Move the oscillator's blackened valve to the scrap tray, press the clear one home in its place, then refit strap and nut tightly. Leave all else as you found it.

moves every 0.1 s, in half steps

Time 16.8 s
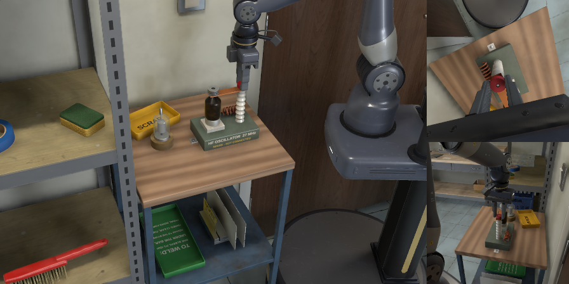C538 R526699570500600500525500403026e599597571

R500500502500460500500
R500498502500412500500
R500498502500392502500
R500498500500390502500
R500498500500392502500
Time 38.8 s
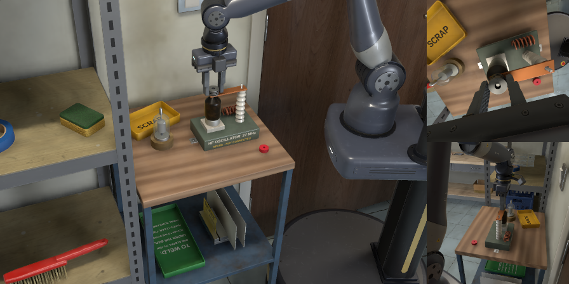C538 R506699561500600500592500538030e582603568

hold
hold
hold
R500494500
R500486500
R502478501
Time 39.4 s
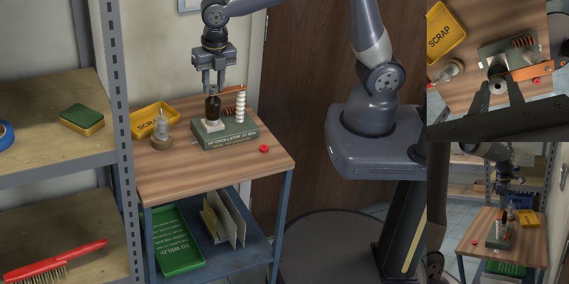C538 R506698561500600500592500538030e583603568

R502472501
R502468501
R501466498
R503468481
R504476458
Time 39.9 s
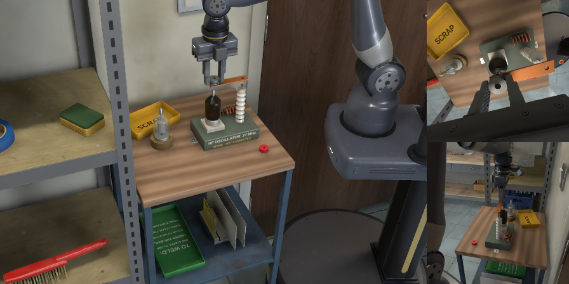C538 R506690558500600500592500538030e586601567

R504488429
R507504407
R507532407
R507558422
R504584451
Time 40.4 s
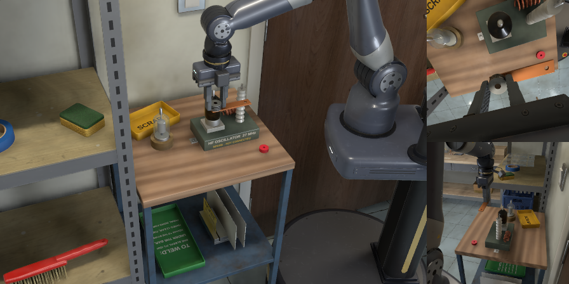C538 R508698536500600500592500538030e583603560

R503600479
R501608498500500500500
R500604502
R502596501
R502582501
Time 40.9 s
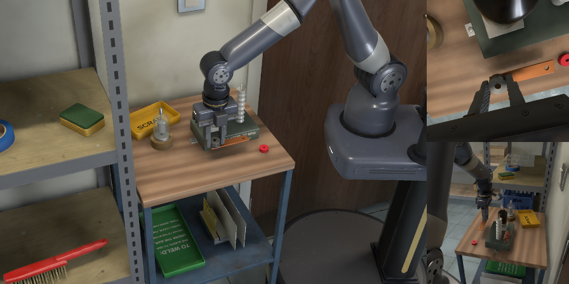C538 R508726535500600500592500538030e570611555

R502558501
R500538502
R500526502
R503520503
R502510501
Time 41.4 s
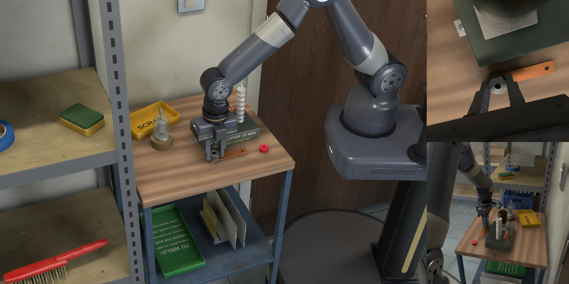C538 R508735535500600500592500539030e565616553

hold
hold
R502502501500500500516
hold
hold
hold
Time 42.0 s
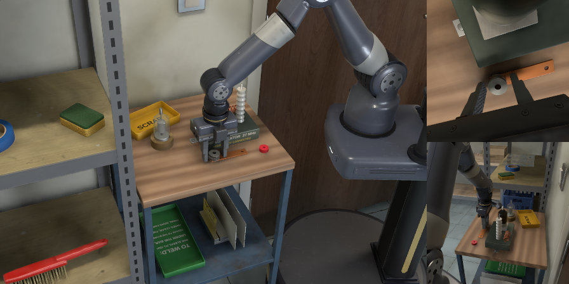C538 R508736535500600500592500539046e565616553

hold
hold
R500478502500500500521
R500454502
R502428501
R504412507
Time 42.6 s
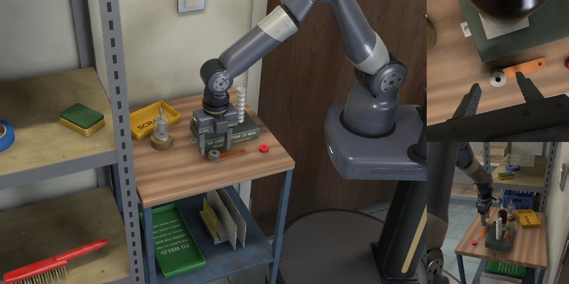C538 R508727535500600500592500538067e569612554

R509414535
R514432562
R513464573
R507488575
R495504567
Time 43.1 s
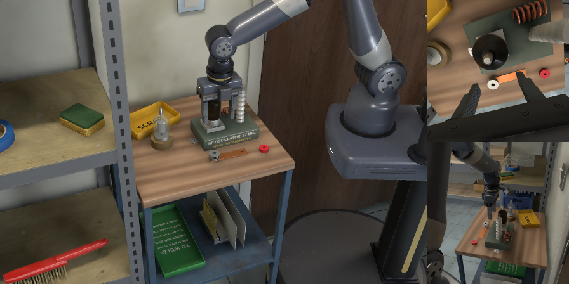C538 R510713550500600500592500538067e578605563

R486508559
R483508548500500500500
R485504539
R491502523
hold
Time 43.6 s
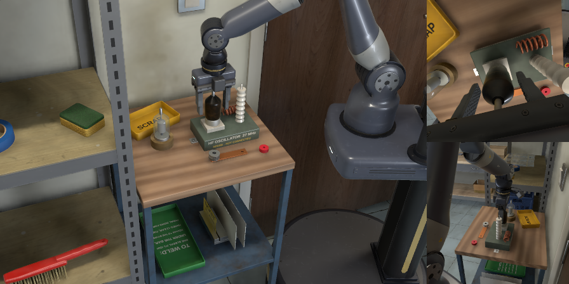C538 R506714561500600500592500538067e575607567

hold
R502500501500500500460
R502500501500500500460
R502498501500500500460
R502498500500500500460
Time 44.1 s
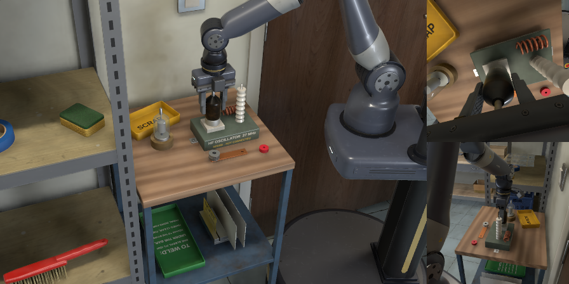C538 R506715562500600500592500539045e575607567

R502498500500500500460
R502498500500500500490
R502498501500500500490
R500498502500500500490
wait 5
R502492500
R502486500
R502480500
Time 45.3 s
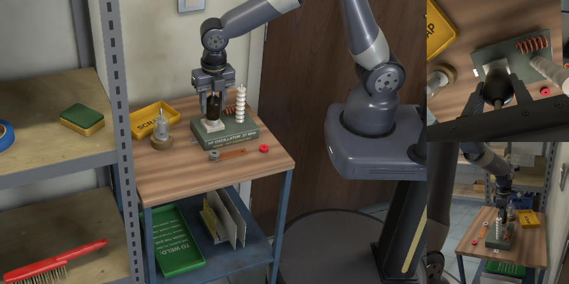C538 R506714561500600500592499538045e576607567

R502476501
R502476501
R500478502
R500472500
R500468502
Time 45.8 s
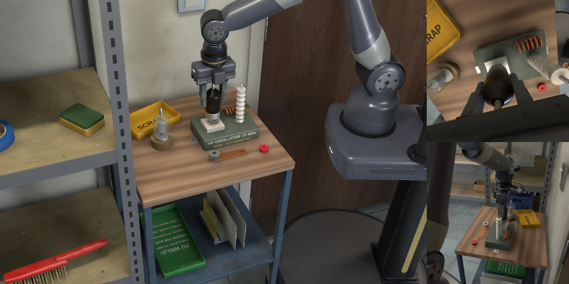C538 R506708561500600500592500538045e578605567

R489466505
R474468511
R447480518
R422492526
R407500530
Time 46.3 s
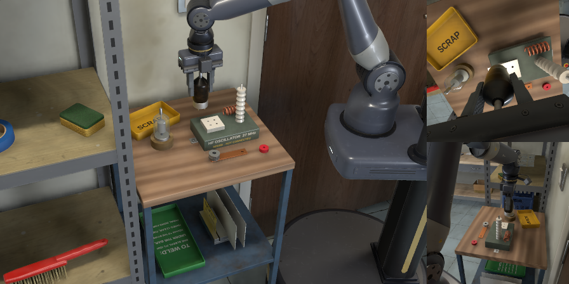C538 R495702565501600500592499538045e572609569

R407500532
R407498532
R409500532
R418510527
R431524522
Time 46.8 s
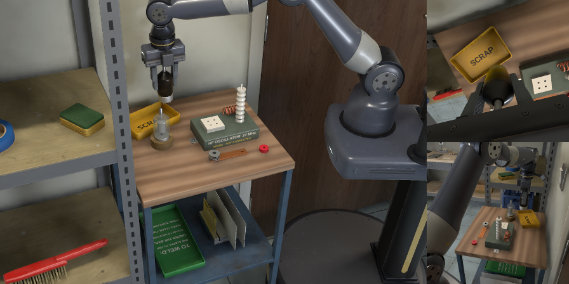C538 R470703573501600500592499538045e553625572

R451538517
R474546511
R491542504
R498536500
R500520500
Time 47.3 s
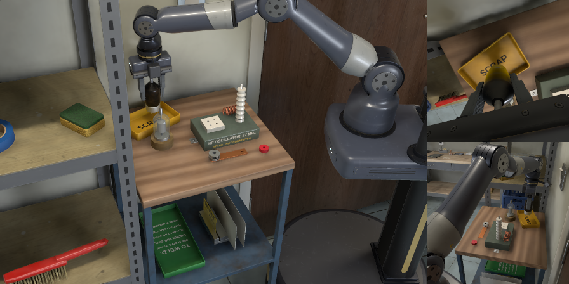C538 R462715576500600500592500538045e545636573

hold
hold
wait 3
R504496499
hold
hold
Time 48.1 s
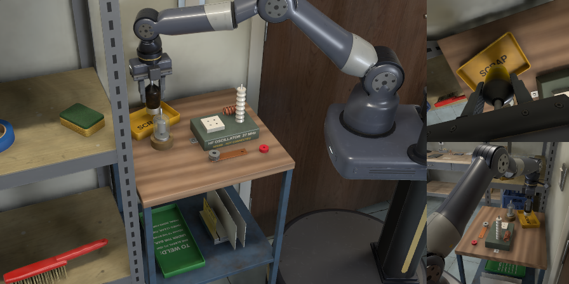C538 R463715575500600500592500538045e545636573

hold
R502514501
R502532501
R502534501
R502526501
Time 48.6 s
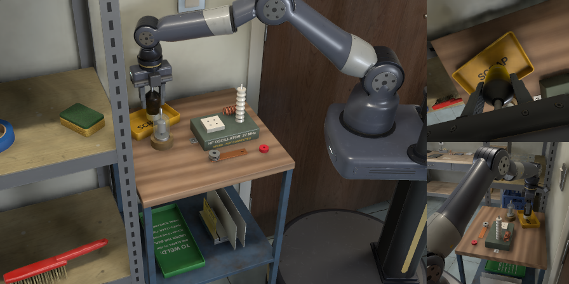C538 R463721575500600500592499538045e544637573

R502518501
R500514500
R500508500
hold
hold
hold
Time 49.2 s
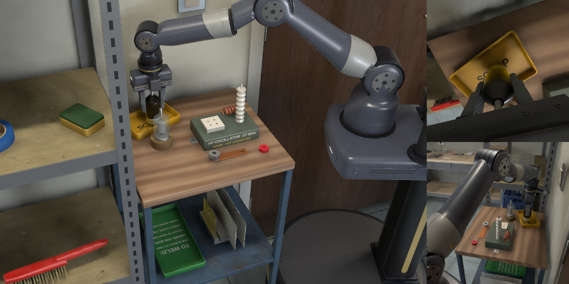C538 R462724575500600500592500538045e543639573

R502500501500500500522
hold
hold
hold
hold
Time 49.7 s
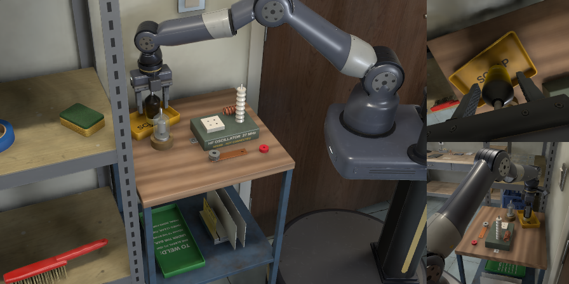C538 R463724575500600500592500538067e543639573

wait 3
R505480495
R508460490
R509436485
R511420479
R517416463
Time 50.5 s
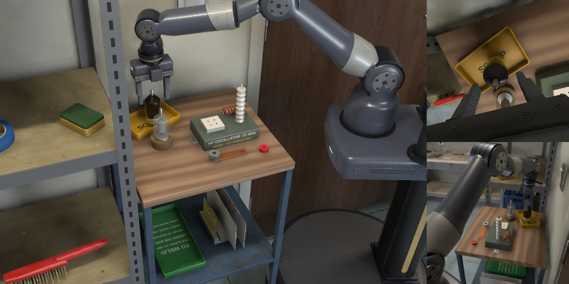C538 R464712572500600500592500538067e547633572

R523428445
R526460431
R528482423
R523496438
R518498456
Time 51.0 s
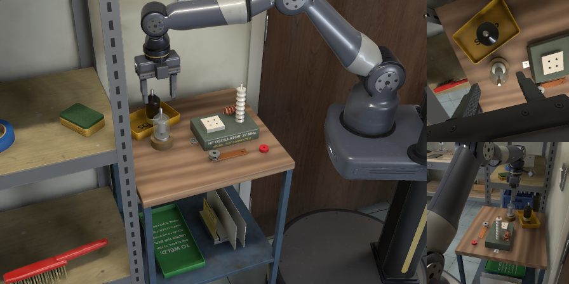C538 R470702555500600500592500538067e553626564

R509500479
hold
R502498501
hold
hold
hold
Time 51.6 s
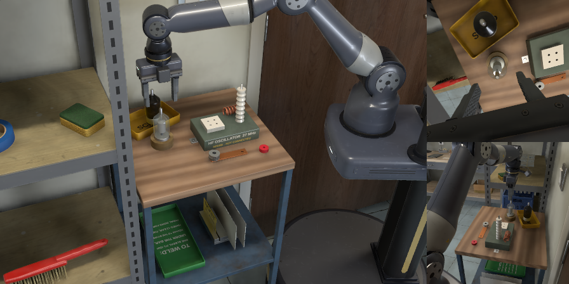C538 R471702552500600500592500538067e553625562

R500516502
R500534502
R500556502
R500568502
R502568501
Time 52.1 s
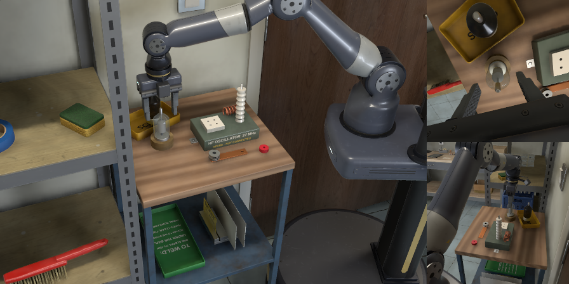C538 R470716552501600500592499538067e551629562

R502554501499500502500
R502540501
R500528502
R500514500
R502504501
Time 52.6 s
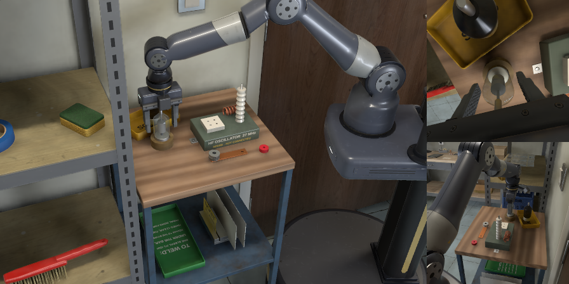C538 R470724552500600500592500538067e548632562

hold
R502498501500500500460
R502498500500500500460
R502498500500500500460
R502498501500500500460
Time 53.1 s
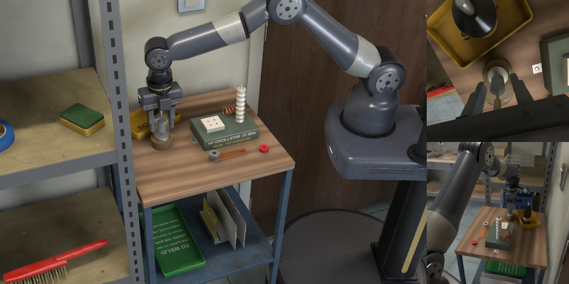C538 R471724552500600500592500538045e548632562

R500498502500500500490
R500498502500500500490
R502498501500500500490
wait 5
R502482501
R502462501
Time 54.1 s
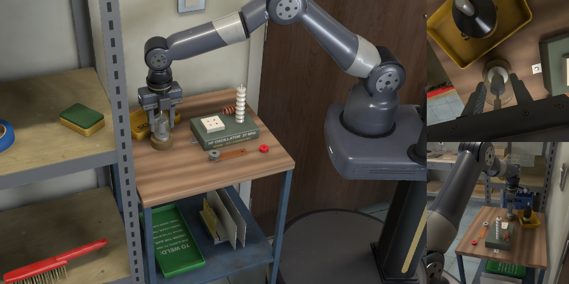C538 R471723552500600500592500538045e549631562

R500436502
R505420503
R527418508
R551430514
R573460520
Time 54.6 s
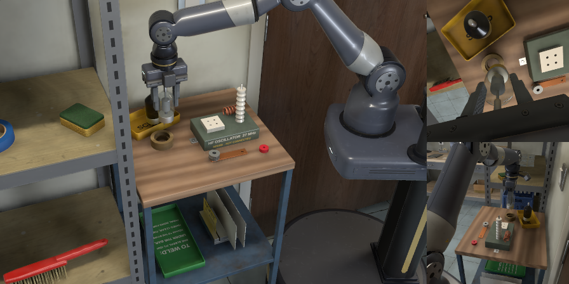C538 R476705553500600500592500538045e557621563

R591484524
R595498525
R595500525
R587502525
R573506520
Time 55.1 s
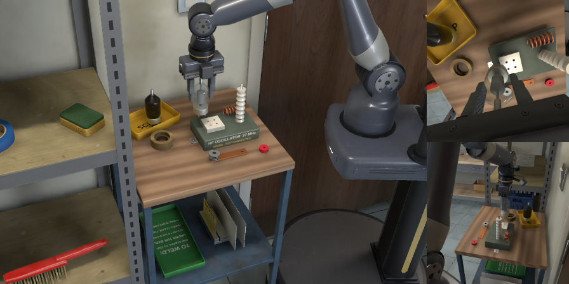C538 R500704560499600500592501538045e576606567

R547516513
R522522507
R507516504
hold
hold
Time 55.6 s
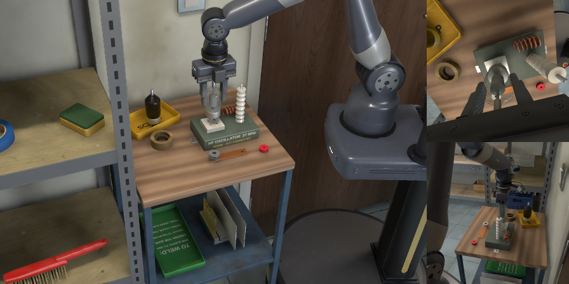C538 R506708562500600500592500538045e579605568

hold
R502504500
R502510500
R500512500
R500510500
R502510500
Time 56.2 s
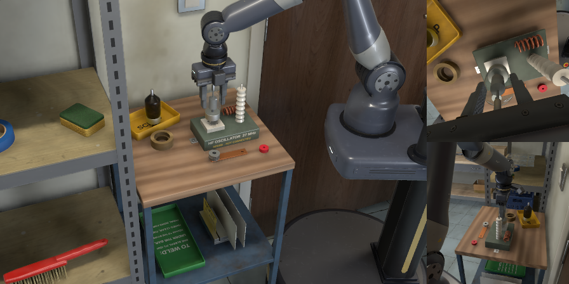C538 R506710561500600500592500538045e578605567

R502510501
R500510502
R500508502
hold
hold
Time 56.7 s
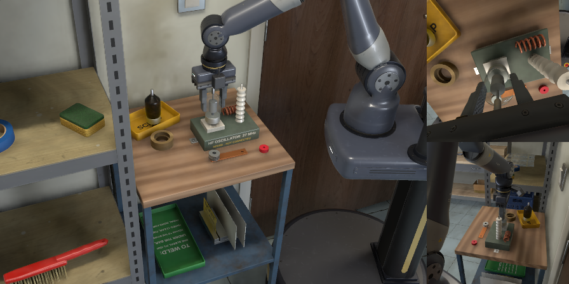C538 R506712561500600500592500538045e576606567

hold
R500508502
R500514502
R500518502
R500520502
R500524502
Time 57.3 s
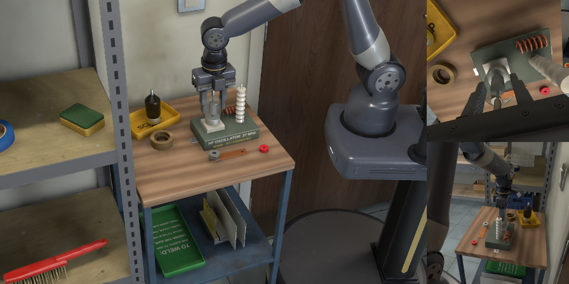C538 R506714561500600499592500538045e575607567

R500522502
R500524502
R500522502
R500516502
R500508502
R500500502
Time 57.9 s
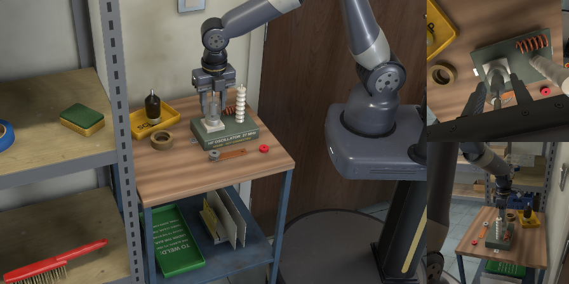C538 R506714561500600500592500538045e575607567

R500496502
R500494502
hold
hold
R500496502500500502520
hold
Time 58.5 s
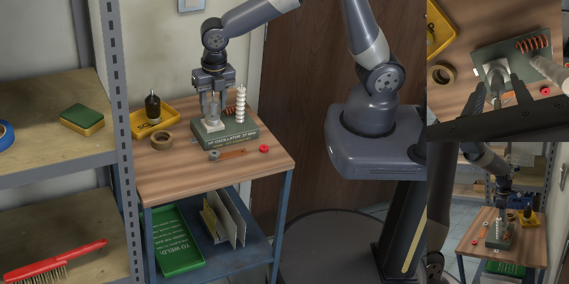C538 R506714561500600500592500538050e576607567

hold
hold
hold
hold
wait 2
R509498485
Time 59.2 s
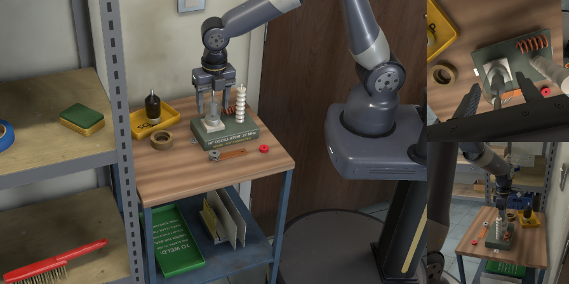C538 R506714561499600500592501538065e576606567

R516496467
R525494446
R530496430
R525510421500500498500
R513526422500500498481
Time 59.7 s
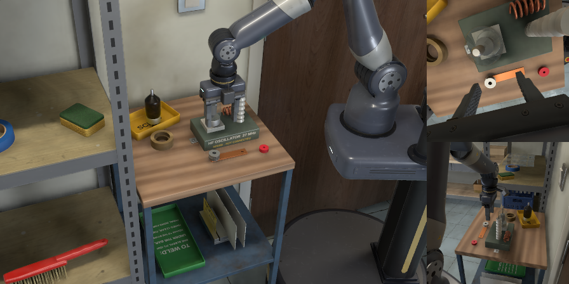C538 R512715544500600500592500539065e579605561

R493546440
R478558462
R478552477
R484534486
R494516493
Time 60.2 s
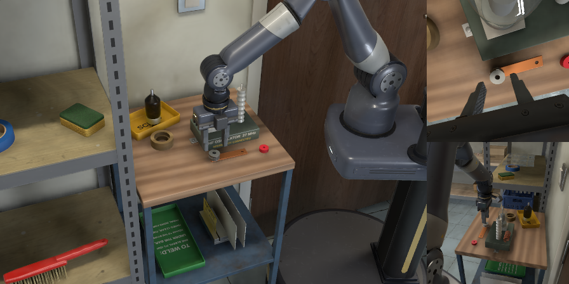C538 R508727535500600500592500538046e569612555

hold
hold
hold
R501510504
R501522504
R501528504
